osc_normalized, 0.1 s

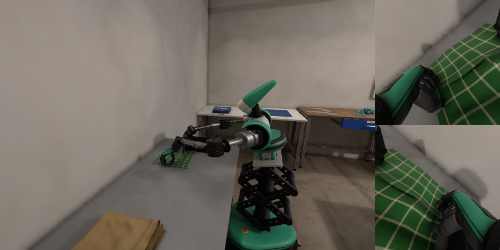R 671 70 15, 0 1 -100, 100 8 0, 36, tips 15 21 124, 21 72 125, 4 73 125, -12 74 122, -28 76 110. L 660 285 14, 1 0 -100, -100 -9 -1, 40, tips 15 -20 124, 21 -74 125, 4 -75 125, -13 -75 121, -28 -77 109. Base. Camera 23 1377 681, 38 -88 -29, -92 -40 -1

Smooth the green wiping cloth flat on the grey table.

[-0.003, 0.001, -0.005, 0.000, 0.000, 0.000, -0.01, 0.000, 0.000, 0.000, 0.000, 0.000, 0.000, 0.000, 0.000, 0.000, 0.000, 0.000, 0.000, 0.000, 0.000, 0.000, -0.006, 0.003, -0.001, 0.000, 0.000, 0.000, -0.01, 0.000, 0.000, 0.000, 0.000, 0.000, 0.000, 0.000, -0.007, 0.005, 0.000, 0.000, 0.000, 0.000, 0.000, 0.000, 0.000, 0.000, 0.000]
